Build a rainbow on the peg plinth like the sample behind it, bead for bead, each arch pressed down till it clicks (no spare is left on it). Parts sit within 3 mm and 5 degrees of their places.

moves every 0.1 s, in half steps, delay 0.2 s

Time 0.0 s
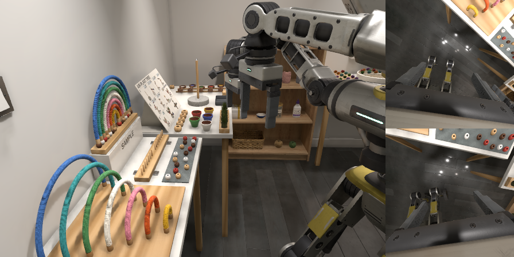C524 R536583467500600500472500596110e588524517 L536558393500600500472501596110e583517340

hold
R500496500 L500496500
R500484500e500484500 L500484500e500484500
R500468500e500468500 L500468500e500468500
R500456500e500458500 L500456500e500458500
R500448500e502454498 L500448500e502456504
R500452500e502456498 L500452500e502456502
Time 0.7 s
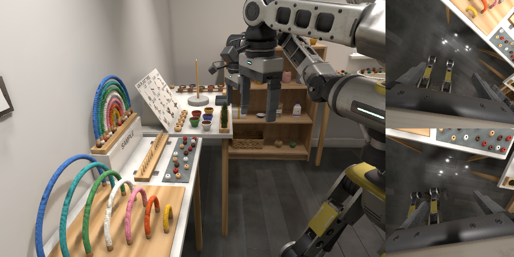C524 R536578468500600500472500596110e589521517 L536553393500600500472500596110e583513340

R500460500e500460500 L500458500e500460500
R500464500e498462500 L500462500e498460498
R500460500e500460500 L500460500e500460500
R500458500e500460500 L500460500e500460500
R500460500e500460500 L500462500e500460500
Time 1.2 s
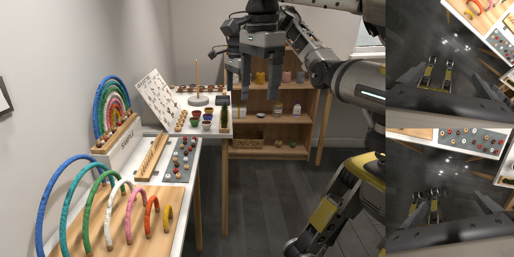C524 R536566467500600500472500596110e589509517 L536541393500600500472501596110e583502341

R500462500e500460500 L500460500e500460500
R500466500e500462502 L500464500e500462498
R500476500e498468502 L500476500e498466496
hold
hold
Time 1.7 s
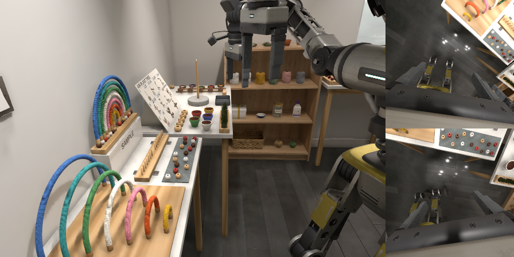C524 R536555467500600500472500596110e589498517 L536531393500600500472500596110e583491341

hold
hold
hold
hold
R498502502500502502500
R494504504502504504500
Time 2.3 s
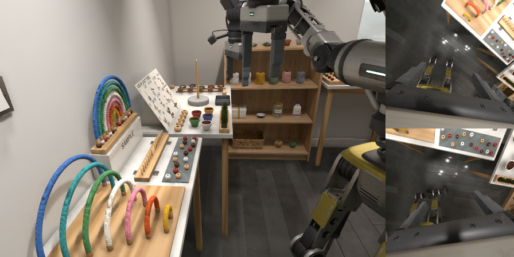C524 R536555467500600500472500596110e588496517 L536530393500600500472500596110e583489340

R490508508504508508500
R483512513506512510500e506492498
R477514517505514514500e510492498
R473514521505518520500e514492499
R469516525505520524500e516492501
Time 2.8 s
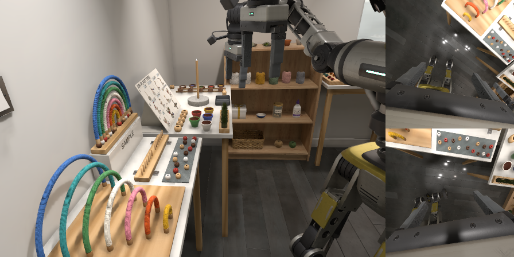C524 R534557469495600502478496597110e589496517 L536530393500600500472501596110e583489340

R467518528505522526500e518492501
R464518530503522528500e520492499
R464516532500522532500e524492499
R466512532498520534500e526490499
R471510529496518536500e528490497
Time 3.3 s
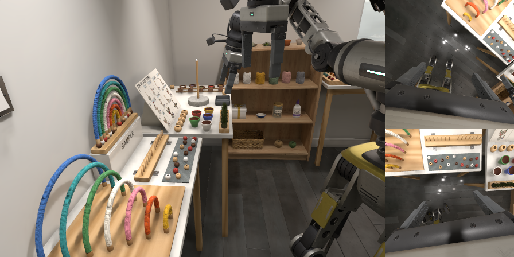C524 R525561476474596509498490599110e593494517 L536530393500600500472501596110e583489340

R475510525492516536500e530492497
R479510517488512535500e534494500
R484504507484504535500e536496500
R482494495484490535500e538500504
R475478477492468536500e536508508
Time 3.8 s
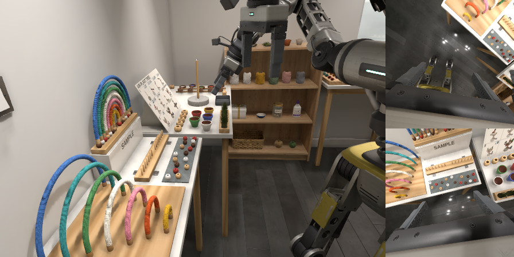C524 R517565483446583510517498599110e601492517 L536530393500600500472500596110e583489340

R468460460506446540500e529516511
R466444448520430547500e525522515
R473432439533420554500e521528519
R487430433543416560500e517532519
R503438430551416563500e515536521
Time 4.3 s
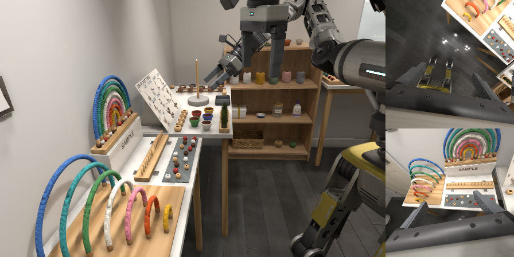C524 R510557476421559483479500598110e610494519 L536530393500600500472500596110e583489340

R521452429557416563500
R537466434559418565500
R551482442561418565500
R560500451561420565500
R566520463563422563500e505542518
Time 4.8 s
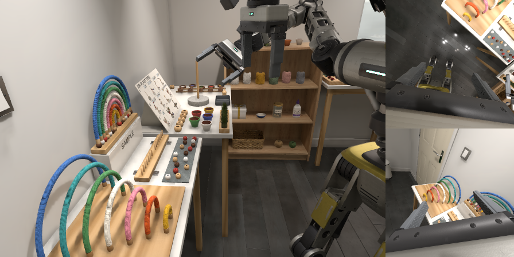C524 R513542457426532440437435543110e614503524 L536530393500600500472500596110e583489340

R567536477563422561500e499540516
R566552493563424557500e499536514
R564562507561426555500e499534512
R555568521560428551500e496530510
R548572534558432545500e494528508
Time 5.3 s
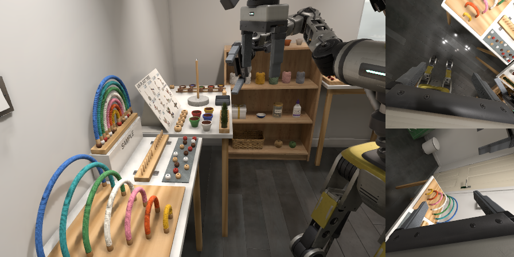C524 R531549449461542418486409460110e615513528 L536530393500600500472500596110e583489340

R540572548558434539500e492528508
R533568560556436533500e492526508
R525564567555440529500e490524506
R517556571551446523500e492522506
R510548573549450518500e488520503
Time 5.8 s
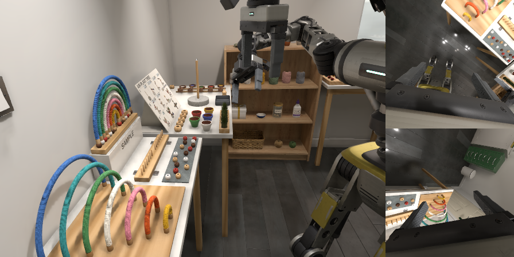C524 R543568460488573433555449434110e613521530 L536530393500600500472500596110e583489340

R506540572545454514500e490518504
R505532570542460510500e488516501
R503524568540464506500e488512501
R499516562536468504500e492514504
R497510554530474503500e492514502
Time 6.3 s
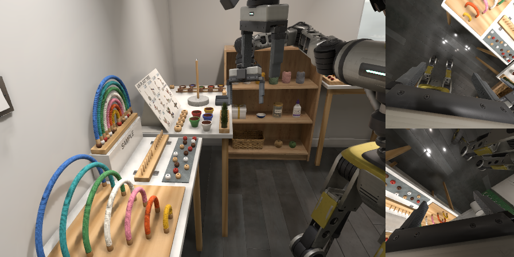C524 R546580479497594467588487454110e611526531 L536530393500600500472500596110e583488340

R498508546526480501500e494508502
R498506540522484499500e494506502
R498502532518486499500e496506502
R499500522512490501500e496508500
R499500512506494500500e498504500
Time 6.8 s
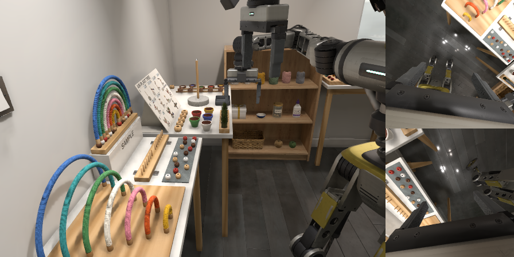C524 R545583493500600494596499474110e609529532 L536530393500600500472501596110e583489340

R500500504
R500500502502500500500
hold
hold
L511508489508500502500
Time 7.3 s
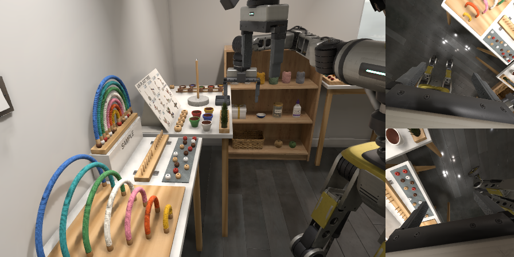C524 R545583497500600500598500479110e609530532 L536530393500600500472501596110e583488340

L523516477516500503500
L536524462524500503500
L546530456532500506500
L550532452534500506500
L552532451534500506500
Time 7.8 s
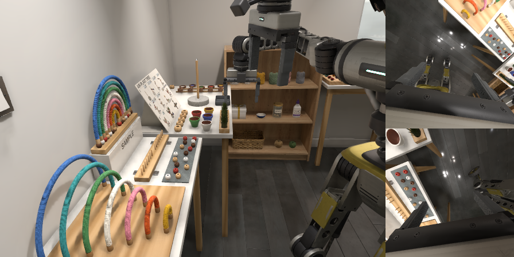C524 R545583497500600500598500478110e608530532 L540533389498599510472490596110e586490327

L552534451534500506500e565552389
L552532451534502506500e575558398
L553532449534502506500
L551532448534500506500
L551530448534500506500
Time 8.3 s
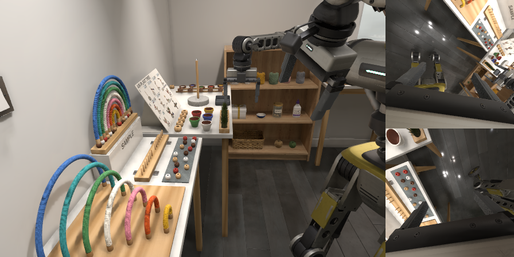C524 R545583497500600500598500478110e608530532 L554542375492591541474458587110e602503296

L551530448534500506500
L553530449534500506500
L553530449534500506500
L551528448534500506500
L551528446534500506500
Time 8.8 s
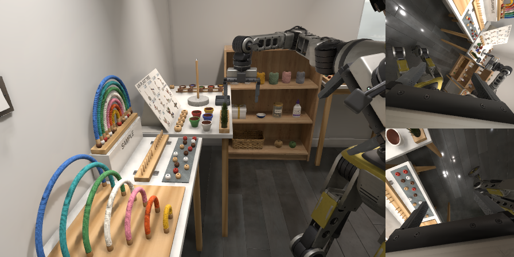C524 R545583497500600500598500478110e608530532 L568551362487572568478431569110e629525278

L551528446534500506500
L551528446532502508500
L551528446532502508500
Re498500500 L549526446532500506500e573522528
L538520458524500505500e549536524
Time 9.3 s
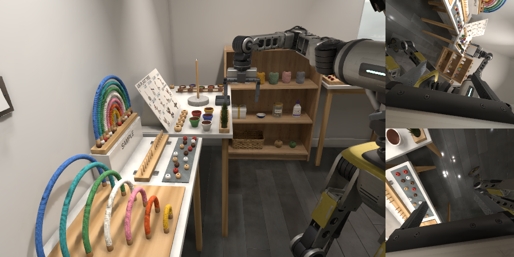C524 R545583497500600500598500478110e608530532 L582558347484545588483411543110e661537279

L525514473516502505500e527548517
R500500500 L515510485510502502500e513544513
L508506492e506528508
hold
L500500500500500498500
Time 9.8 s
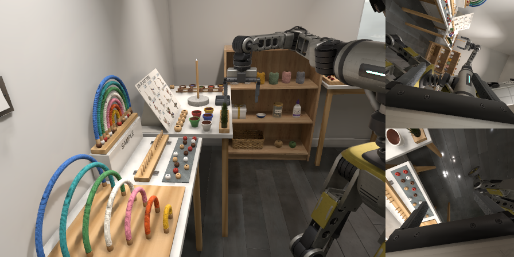C524 R545583497500600500598500478110e608530532 L591563337482525595487404523110e674547285

hold
L500500500500500500500 B501500498
B505500489
B511500474
L496500502 B518499459
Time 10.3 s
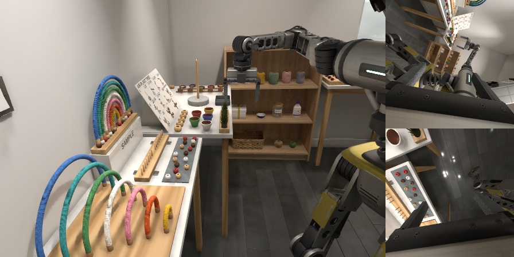C524 R545583497500600500598500478110e609530532 L592563337483525595486404523110e674548285

R500500502 B524499446
B528498436
B530498431
B530498430
B529498433
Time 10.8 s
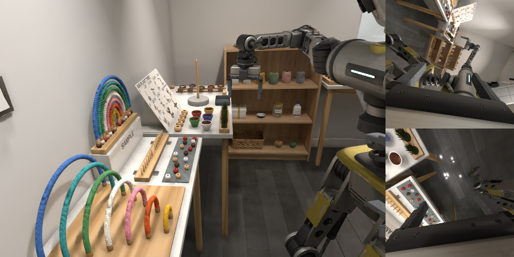C524 R552583509500600500593500463110e620530532 L571563344498525597490404525110e643548279

L500500500 B526499440
B521499450
B515499464
B509500480
R500500500 L502500498 B504500497
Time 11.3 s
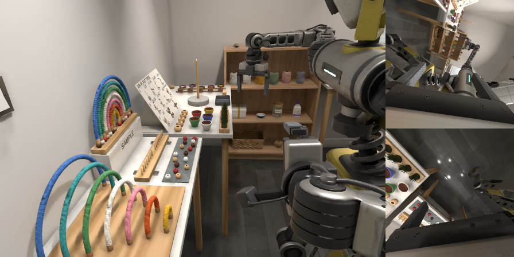C524 R563583523500600500581500442110e635530530 L542563358521525594496404526110e598547278

R498500498 L502500496 B505500512
B512500527
R496502500 B520501541
B526501553
R498500498 L500500498 B531502562
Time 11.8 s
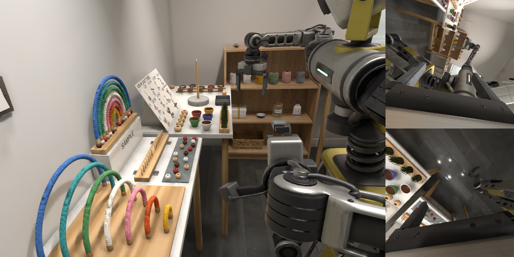C524 R558583524499600500581501442110e630530531 L539563359521525594497404526110e594548279

B534502568
R498500498 B536502572
B536502573
B534503570
B531502564
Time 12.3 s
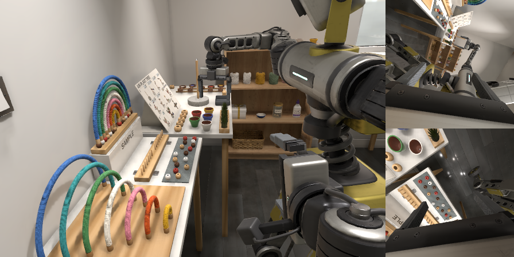C524 R515583509500600500593500463110e583530533 L535563344498525597490404525110e607548280

B526502556
B521501545
R502498502 B515501531
L500500500 B508500516
R502500504
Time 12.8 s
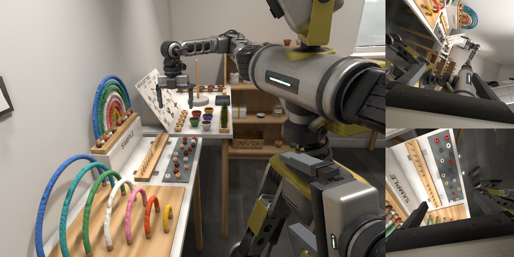C524 R478583485500600500599500485110e538530525 L535563329476525594485404522110e620548284

L500500502
hold
R500500498
L500500500
hold
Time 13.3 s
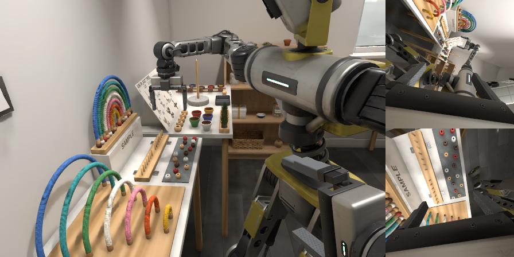C524 R474583483500600500599500487110e534530523 L535563328474525593484404522110e621548284

hold
hold
R505518518500500500460
R510536541500500500460
R513552559500500500460
R517564569500500500461
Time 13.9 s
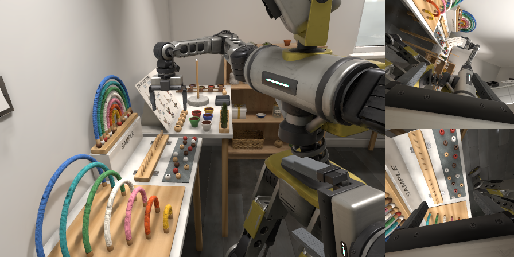C524 R474584484500600500599500488099e535529523 L535563328474525593484404522110e621548284

R518570575
R518570575e526498497
R516572573e516502499
R517574571e510504500
R517576569
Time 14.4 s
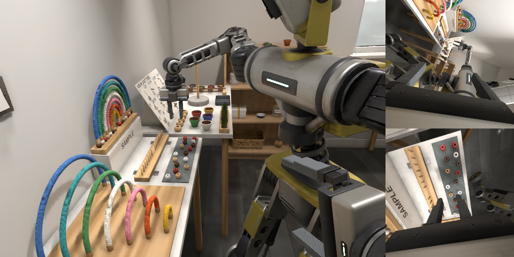C524 R479601502500600500599500487031e545527523 L535563328474525593484404522110e621548284

R515578567
R515580561
R514580551
R507570530e470522503
R501554512
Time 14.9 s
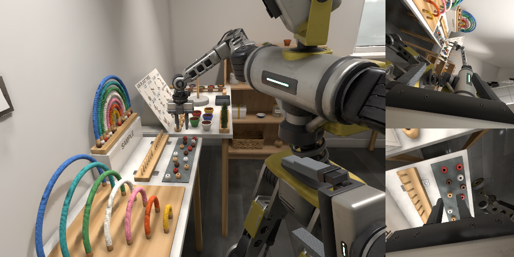C524 R483623520500600500599500487031e543528523 L535563328474525593484404522110e621547284

R500530502
hold
hold
R500498500
R500502500
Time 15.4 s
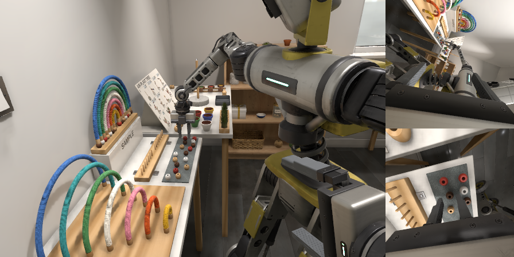C524 R484635524500600500599500487031e538531523 L535563328474525593484404522110e621547284

R500518500
R500534500
R498536500
R498530500
R500516500
hold
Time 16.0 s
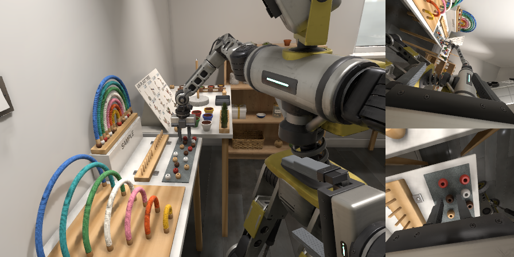C524 R484640524500600500599500488031e534533523 L535563328474525593484404522110e621547284

R500500500
R500500500500498500484
hold
hold
hold
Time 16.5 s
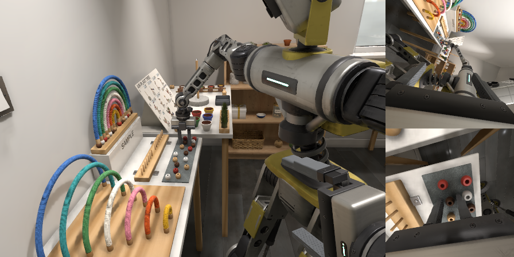C524 R484643524500600500599500488021e532533523 L535563328474525593484404522110e621547284

R500496500
R500478500500500500493
R498456500500500500504
R492438506e538492502
R481432511
R463446522
